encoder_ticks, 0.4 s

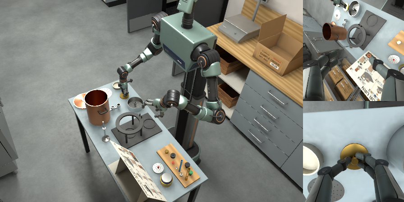R joints -15 21 83 22 -68 -92, 302 -375 807, 0 0 -100, 1 100 0, 10, tips 0 -14 146, 12 13 147, -12 14 147. L joints 5 35 132 68 -98 -22, 416 190 1208, 21 -53 -82, -43 70 -57, 76, tips 0 47 146, 12 -46 147, -12 -46 147. Torso joints 932. Base. Camera 992 1018 2363, -39 -56 -73, -84 54 3
1874,2287,2993,2299,1270,998,10,0,-14,146,12,13,147,-12,14,147,2110,2450,3547,2823,928,1793,76,0,47,146,12,-46,147,-12,-46,147,932,0,0,2048

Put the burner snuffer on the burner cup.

1874,2287,2993,2299,1270,998,0,0,-4,142,12,8,145,-12,8,145,2110,2450,3547,2823,928,1793,77,0,47,146,12,-46,147,-12,-46,147,932,0,0,2048
